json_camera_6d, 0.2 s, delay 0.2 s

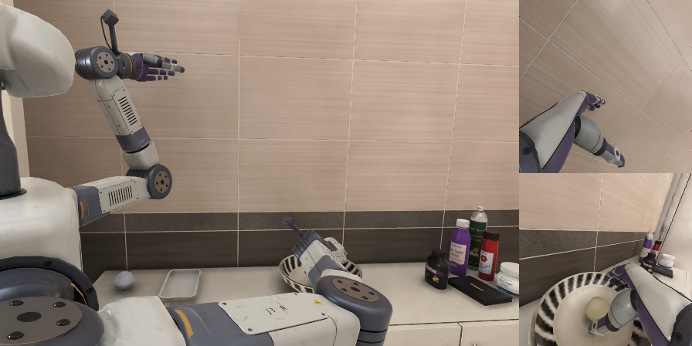R 183 266 907, -8 69 72, 81 -38 45, 87, tips 15 -5 124, 21 98 125, 4 98 125, -13 99 122, -28 98 106. L -234 -300 849, 89 3 45, 40 42 -81, 96, tips 15 12 123, 21 -106 124, 4 -106 125, -13 -107 122, -28 -104 102. Camera 488, 1 -99 -14
{"right": {"position": [0.183, 0.266, 0.907], "rotation": [-0.583, -0.616, 0.530, 0.809, -0.378, 0.451], "gripper": 0.087, "thumb": [0.015, -0.005, 0.124], "index": [0.021, 0.098, 0.125], "middle": [0.004, 0.098, 0.125], "ring": [-0.013, 0.099, 0.122], "little": [-0.028, 0.098, 0.106]}, "left": {"position": [-0.234, -0.300, 0.849], "rotation": [0.210, -0.907, -0.365, 0.399, 0.420, -0.815], "gripper": 0.096, "thumb": [0.015, 0.012, 0.123], "index": [0.021, -0.106, 0.124], "middle": [0.004, -0.106, 0.125], "ring": [-0.013, -0.107, 0.122], "little": [-0.028, -0.104, 0.102]}}

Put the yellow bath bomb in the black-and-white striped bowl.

{"right": {"position": [0.160, 0.196, 0.849], "rotation": [-0.580, -0.617, 0.532, 0.811, -0.370, 0.454], "gripper": 0.087, "thumb": [0.015, -0.004, 0.124], "index": [0.021, 0.098, 0.125], "middle": [0.004, 0.098, 0.125], "ring": [-0.013, 0.099, 0.122], "little": [-0.027, 0.098, 0.106]}, "left": {"position": [-0.235, -0.300, 0.849], "rotation": [0.211, -0.907, -0.364, 0.401, 0.420, -0.814], "gripper": 0.096, "thumb": [0.015, 0.012, 0.123], "index": [0.021, -0.106, 0.124], "middle": [0.004, -0.106, 0.125], "ring": [-0.013, -0.107, 0.122], "little": [-0.028, -0.104, 0.102]}}
